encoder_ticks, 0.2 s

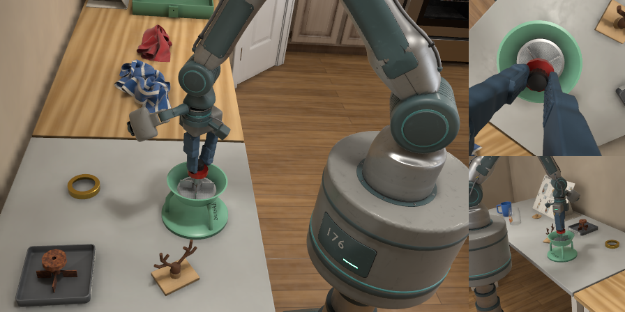R joints 53 35 121 1 24 34, 305 -369 175, 1 0 -100, 100 3 1, 26. Torso joints 274. Base. Camera 870 352 920, -55 -57 -61, -77 63 10
2657,2448,3419,2059,2324,2432,26,274,0,0,2048

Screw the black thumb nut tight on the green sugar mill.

2659,2450,3414,2045,2322,2806,0,274,0,0,2048
